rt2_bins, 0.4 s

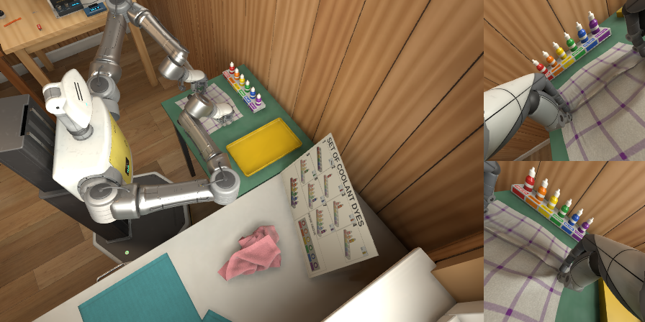R 540 148 15, 1 0 -100, 94 34 1, 0, tips 17 43 132, 19 59 133, 7 49 68, -11 47 60. L 469 335 15, 2 1 -100, -94 -33 -2, 0, tips 17 -40 133, 18 -55 134, 7 -48 68, -11 -46 61. Base. Camera 444 -666 1154, 10 46 -88, 98 -22 0

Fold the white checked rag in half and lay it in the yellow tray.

0 127 129 133 128 128 128 255 128 129 128 128 126 128 128 128 128 128 128 128 128 128 133 128 128 128 254 128 128 128 128 128 128 128 128 128 128 128 128 128 128 128
